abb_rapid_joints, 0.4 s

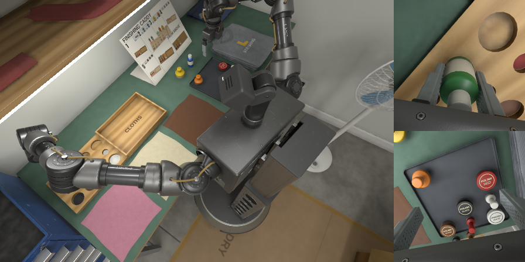R joints -46 146 61 103 -80 33 147, 516 -292 197, 0 0 -100, 10 -100 0, 110. L joints 115 47 -139 56 -73 31 -133, 569 600 48, 0 0 -100, -76 -65 0, 41. Torso joints 586. Base. Camera -76 351 958, 35 -29 -89, -69 -72 -4
T_ROB_R: MoveAbsJ [-46.1,145.6,60.7,102.8,-80.3,33.4,146.6], vmax, fine, tool0;
T_ROB_R: g_MoveTo 110.0;
T_ROB_L: MoveAbsJ [115.4,47.5,-139.2,56.2,-73.4,30.6,-133.5], vmax, fine, tool0;
T_ROB_L: g_MoveTo 41.3;
Set_torso [586.0];
Set_base [0.0,0.0,0.0];

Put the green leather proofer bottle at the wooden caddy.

T_ROB_L: MoveAbsJ [115.4,47.5,-139.3,56.1,-73.4,30.6,-133.6], vmax, fine, tool0;
T_ROB_L: g_MoveTo 57.3;
